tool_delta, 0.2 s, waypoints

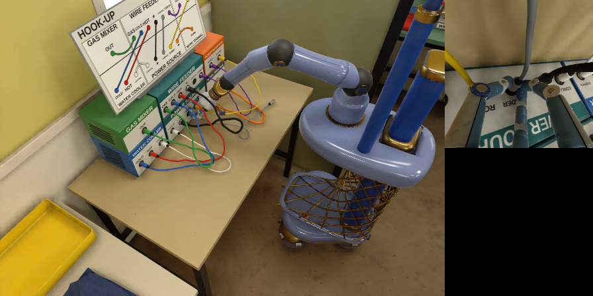R -179 1039 1091, -68 74 -1, -57 -53 -63, 9, tips 0 -19 149, 8 7 146, -2 7 146. Base. Camera 1911, -3 76 64, 100 4 0

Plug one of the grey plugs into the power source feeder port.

R496500503500500500530t501539475i469476466m524468468 B500500500
